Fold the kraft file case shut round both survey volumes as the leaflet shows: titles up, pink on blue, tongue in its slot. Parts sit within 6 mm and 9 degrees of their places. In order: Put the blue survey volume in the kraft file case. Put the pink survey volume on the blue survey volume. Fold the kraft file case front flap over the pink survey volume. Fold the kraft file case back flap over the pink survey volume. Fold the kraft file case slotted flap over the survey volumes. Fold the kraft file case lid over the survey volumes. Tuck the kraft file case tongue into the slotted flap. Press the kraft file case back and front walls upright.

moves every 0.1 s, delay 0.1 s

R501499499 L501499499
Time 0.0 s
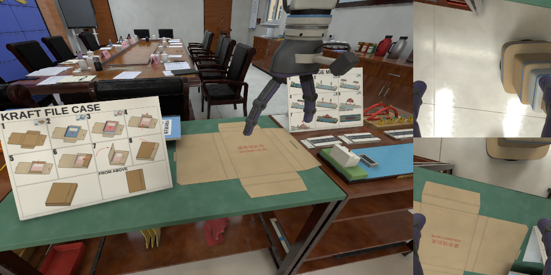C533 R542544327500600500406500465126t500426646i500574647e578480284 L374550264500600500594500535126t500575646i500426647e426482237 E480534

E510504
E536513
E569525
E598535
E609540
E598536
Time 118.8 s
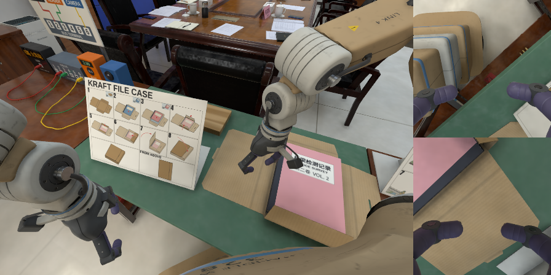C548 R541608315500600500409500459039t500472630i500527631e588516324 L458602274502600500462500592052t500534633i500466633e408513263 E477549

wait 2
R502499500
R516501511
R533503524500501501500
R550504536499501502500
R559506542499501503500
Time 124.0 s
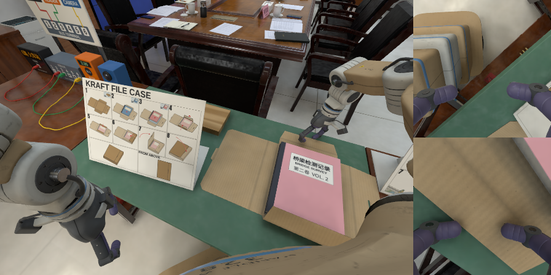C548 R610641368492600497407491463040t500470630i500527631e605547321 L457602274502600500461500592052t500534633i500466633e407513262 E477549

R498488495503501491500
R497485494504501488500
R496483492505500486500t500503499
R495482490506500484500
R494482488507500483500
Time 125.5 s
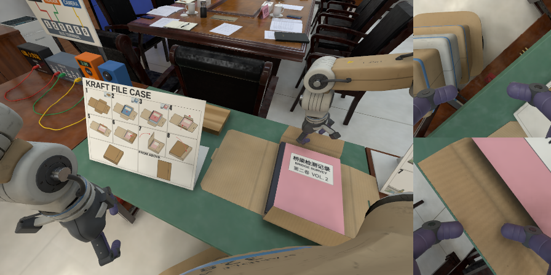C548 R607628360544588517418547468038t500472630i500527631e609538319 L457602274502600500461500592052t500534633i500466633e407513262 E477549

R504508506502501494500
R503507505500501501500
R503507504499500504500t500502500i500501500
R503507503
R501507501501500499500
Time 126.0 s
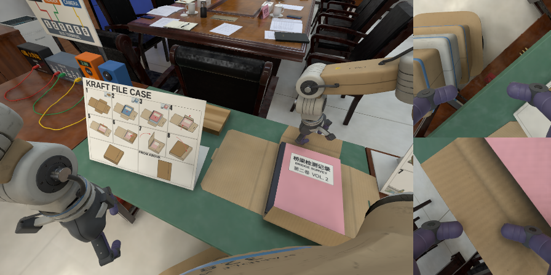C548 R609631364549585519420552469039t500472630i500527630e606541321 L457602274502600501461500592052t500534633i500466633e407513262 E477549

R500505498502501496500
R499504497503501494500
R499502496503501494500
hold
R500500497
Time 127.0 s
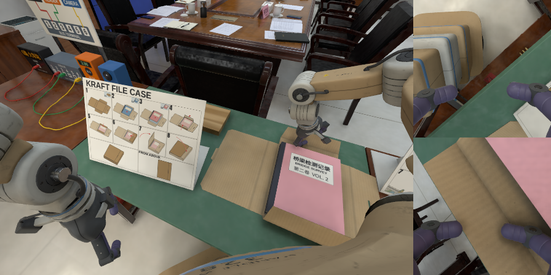C548 R610634364554581521424558471039t500471630i500527630e602543323 L457602274502600501461500592052t500534633i500466633e407513262 E477549

R498494492499500504500t500503498
R495489486497500509500e517488491
R492487481494500514500
R491488479493500517500i500499499
R494492486495500512500t500503500
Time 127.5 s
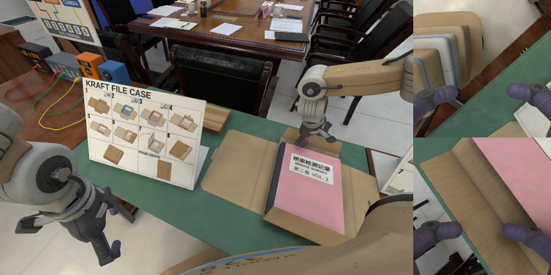C548 R608631360545588518418548468040t500472629i500529632e608539319 L457602274502600500461500592052t500534633i500466633e407513262 E477549

R497496493498501506500
hold
Rt500501501
hold
Rt500500501
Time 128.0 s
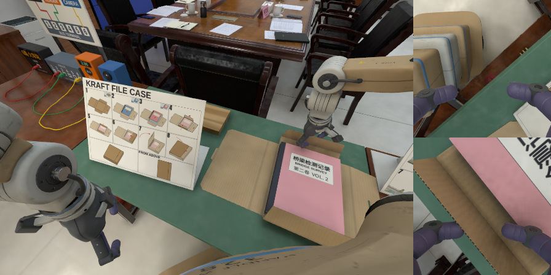C548 R606630357535593513413537467037t500474629i500528631e613538316 L457602274502600500461500592052t500534633i500466633e407513262 E477549

R499498496499500502500t500499501
R496498488496500510500
R493498481493500518500t500499500
R493501479492500522500t500499500
R493504483493500521500
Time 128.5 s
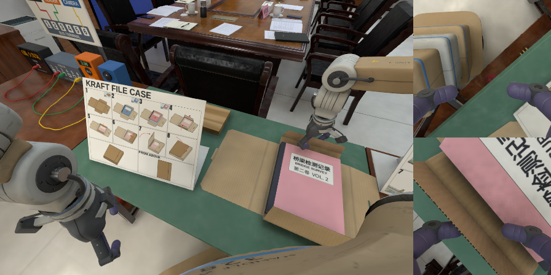C548 R604630353523597508410525465039t500472631i500528631e619538311 L457602274502600500461500592052t500534633i500466633e407513262 E477549

R495507488493500518500
R497508493495500514500
R499508496497500509500t500501500
R500506498499500505500
R500503498
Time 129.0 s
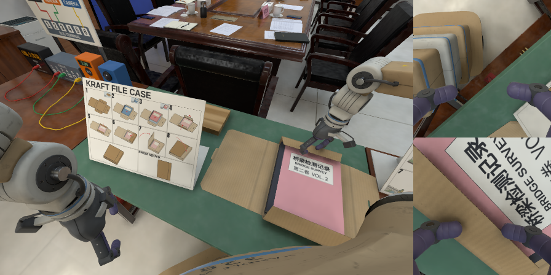C548 R601633348495600498407495464040t500471630i500528631e625540305 L457602274502600500461500592052t500534633i500466633e407513262 E477549

hold
hold
R499500499500506499500
R499500500500511499500
R499499502500516499500
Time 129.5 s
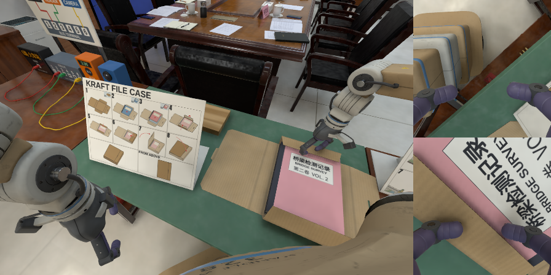C548 R601634348494600498406494466039t500472630i500528631e625541305 L457602274502600500461500592052t500534633i500466633e407513262 E477549

R500499503500519499500
R500499503501520498500t500500501
R500499502501520498500
R500499502500519498500
R500499503500519498500
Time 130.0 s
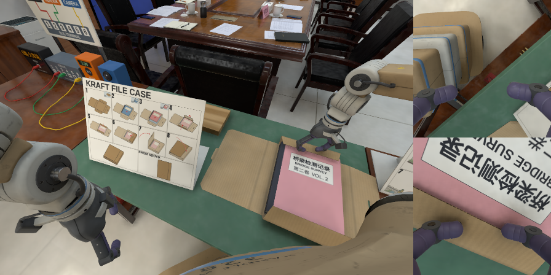C548 R602635350496600500400496498039t500472630i500528631e624541306 L457602274502600501461500592052t500534633i500466633e407513262 E477549

R500499503500520498500
R501499503500520498500t500499500
R501499503500519499500e495497506
R502499502500517499500
R502499503500511499500
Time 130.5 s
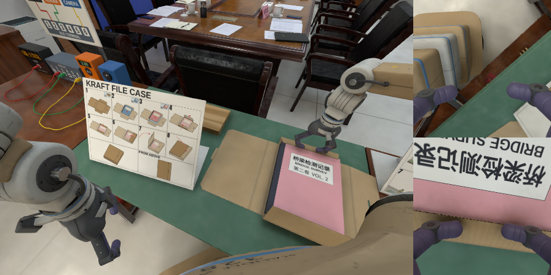C548 R602635352499600500405499531039t500471630i500527630e622541308 L457602274502600500461500592052t500534633i500466633e407513262 E477549

R502500503
R502500504
R502500503
R501500502i500501501
R500499500
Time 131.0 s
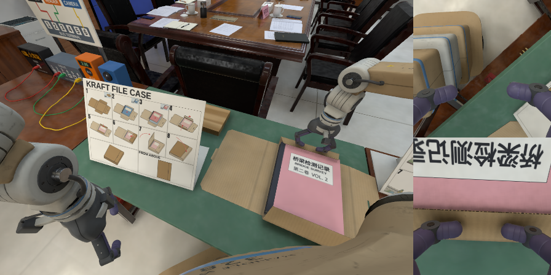C548 R603636354500600500409500540039t500471630i500527630e621541309 L457603274502600500461500592052t500534633i500466633e407513262 E477549

hold
R499498499
R497494499
R495489500
R497488504
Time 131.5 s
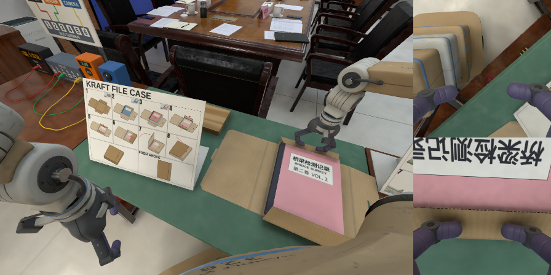C548 R603635355500600500409500540039t500471630i500527630e620541310 L457603274502600500461500592052t500534633i500466633e407513262 E477549

R501491508
R505496511i500501501
R507501512
R506507512
R505512511
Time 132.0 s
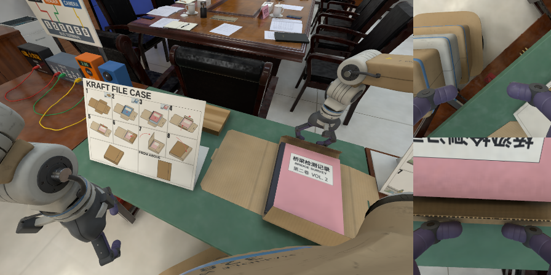C548 R604633359500600500408500540040t500471630i500528631e618540312 L457603274502600501461500592052t500534633i500466633e407513262 E477549

R503516508i500500499
R502516505i500499499
R503511505
R503505507
R502502505
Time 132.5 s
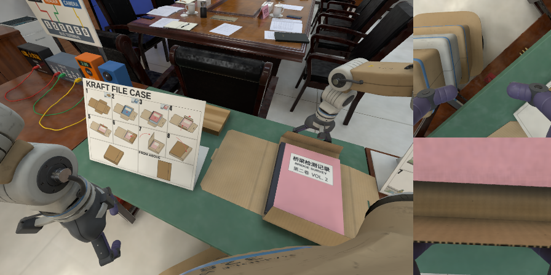C548 R606641364500600499409500540040t500471630i500528631e612544317 L457603274502600501461500592052t500534633i500466633e407513262 E477549

R500500500
R500499497
hold
hold
hold
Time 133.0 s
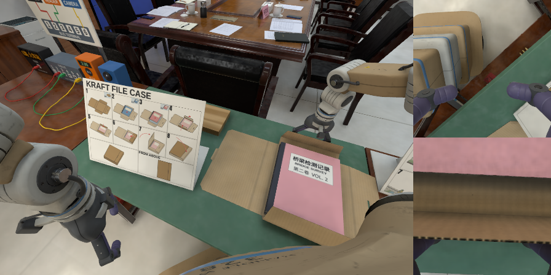C548 R607642365500600500408500540040t500471630i500528631e611545317 L457603274502600500461500592052t500534633i500466633e407513262 E477549

hold
R499498498
R498498498
hold
R499498498
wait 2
R498498495
R496498492
R496497492
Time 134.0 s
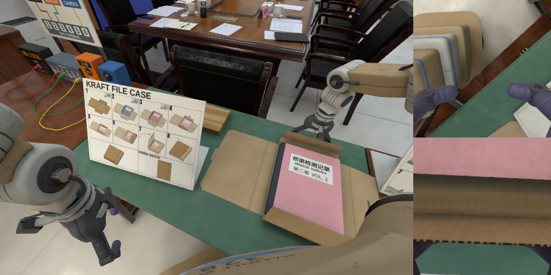C548 R607642365500600500408500540040t500471630i500528631e611545317 L457603274502600500461500592052t500534633i500466633e407513262 E477549

R497497494
R498498494
R498497494
R497492493
R496488491t500501500
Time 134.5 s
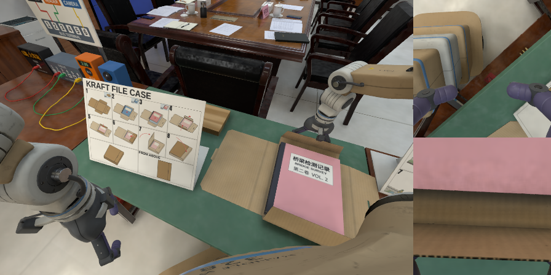C548 R605641362500600500408500540040t500471630i500528631e614544315 L457603274502600500461500592052t500534633i500466633e407513262 E477549

R495485488
R494484487
R493486485
R492490483
R492494483
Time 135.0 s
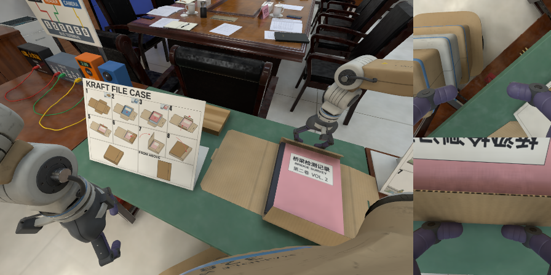C548 R603635357500600500408500540039t500472630i500528631e619542311 L457603274502600500461500592052t500534633i500466633e407513262 E477549

R493497484
R496498489
hold
R499499497
hold
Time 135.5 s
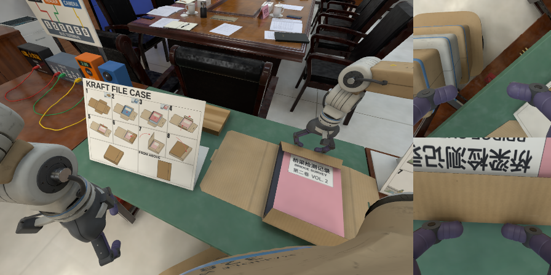C548 R601634352500600500409500540039t500472630i500528631e622541308 L457603274502600500461500592052t500534633i500466633e407513262 E477549

Rt500499499
Ri500501500
Rt500499500
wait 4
R499498499
R501498502t500500501i500500501
R503498506
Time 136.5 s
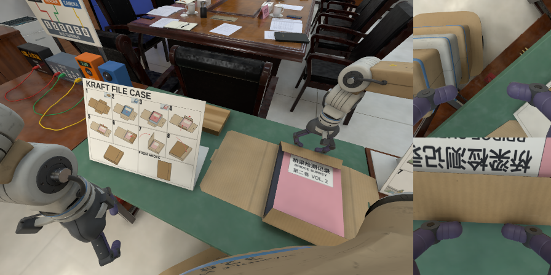C548 R601634352500600500409500541040t500471630i500528630e622541308 L457603274502600500461500592052t500534633i500466633e407513262 E477549

R504500509
R505501510
R505503510
R505504510
R504505509
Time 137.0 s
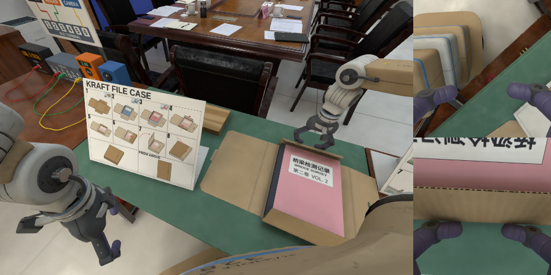C548 R603635357500600499409500540039t500472630i500528631e619542311 L457603274502600500461500592052t500534633i500466633e407513262 E477549

R503503507
R502493505
R501479504i500500499
R500467503501498500500e500486500
R497462502500494500500e499483501
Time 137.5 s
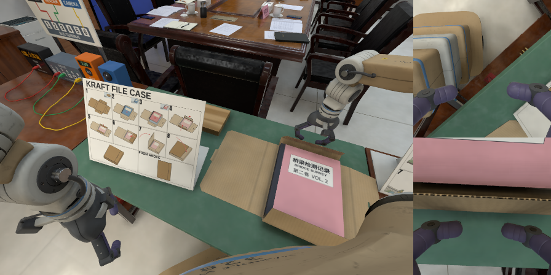C548 R605632361500600500408500540040t500471630i500528631e617542313 L457603274502600500461500592052t500534633i500466633e407513262 E477549

R487466499499484501500e498485503
R478475494499475502500e497487502
R473479492499470502500e496488503
R473483490499468502500e494489504
R473486490499468503500
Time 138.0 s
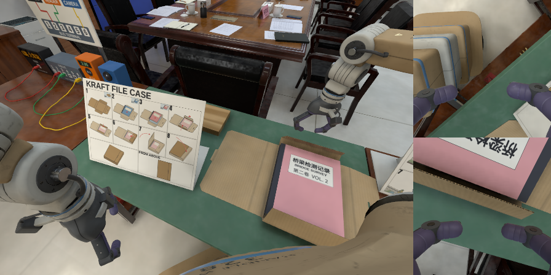C548 R596618360498600499400498504040t500471630i500528630e617534313 L457603274502600500461500592052t500534633i500466633e407513262 E477549

R472485491499468503500
R473485491498469503500e489487507
R472485491498468503500e487486508
R473485490499468503500e488488507
R473485490499469503500e488490507
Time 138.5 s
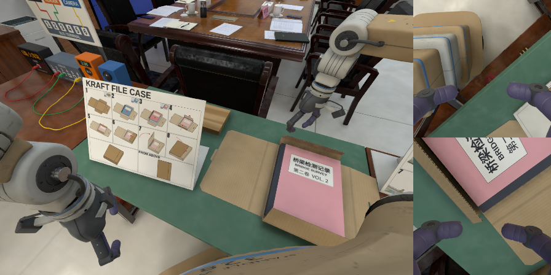C548 R582611355494600495414493450040t500471630i500528630e613528315 L457602274502600500461500592052t500534633i500466633e407513262 E477549

R477487492499474502500e487489507
R482490494499480502500e489488505
R490494496500489501500
R496497497500496501500
hold
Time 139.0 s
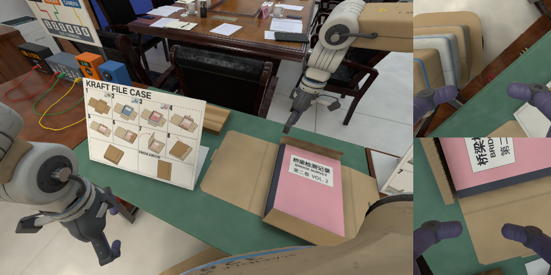C548 R574607353494600492437490423040t500471630i500528630e609523317 L457602274502600500461500592052t500534633i500466633e407513262 E477549

hold
R500498499 B500500499
B500500492
B500500479
B500500464
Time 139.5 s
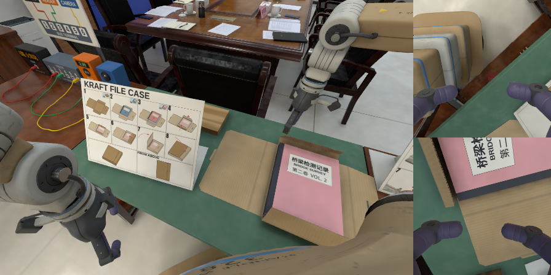C548 R574607353493599492437489423040t500471630i500528630e609523317 L457602274502600500461500592052t500534633i500466633e407513262 E477549

B500499449
B500499439
B500499431
B500500425
B501500422
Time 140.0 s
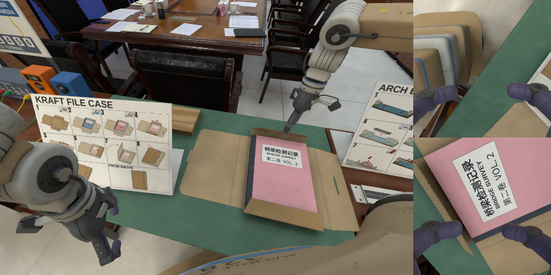C548 R574607353493599492437489423040t500471630i500528630e607523319 L457602274502600500461500592052t500534633i500466633e406513259 E477549

B501499425
B500499432
B500499441
B500500453
B500500469
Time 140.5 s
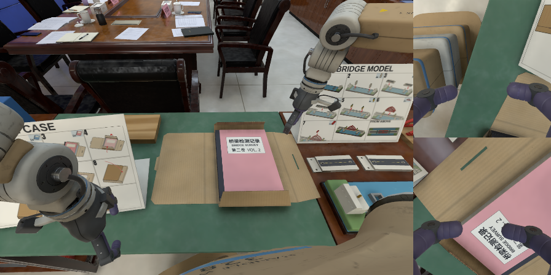C548 R574607353493599492437489423040t500471630i500528630e607523318 L457602274502600500461500592052t500534633i500466633e406513261 E477549

B500500484
hold
hold
hold
R509514497 B500500500
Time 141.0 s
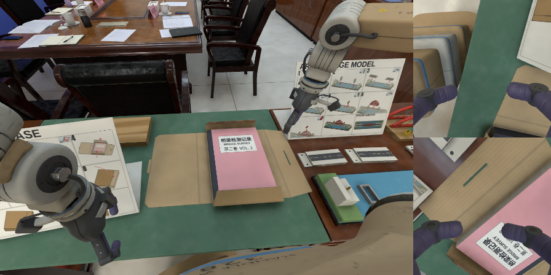C548 R574607353493599492437489423040t500471630i500528630e609523317 L457603274502600500461500592052t500534633i500466633e407513262 E477549

R519532497
R529549496500501500500
R532555496
R525553496501501500500e508531498 Le500500500
R516545497e502528501
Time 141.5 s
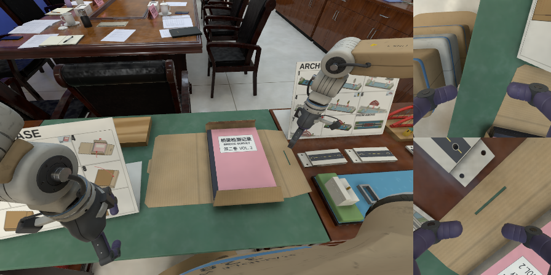C548 R585628352493599491436489424040t500471630i500528630e613532316 L457602274502600501461500592052t500534633i500466633e407513262 E477549

R507531497
R501519498
R500511499
R500506499
hold
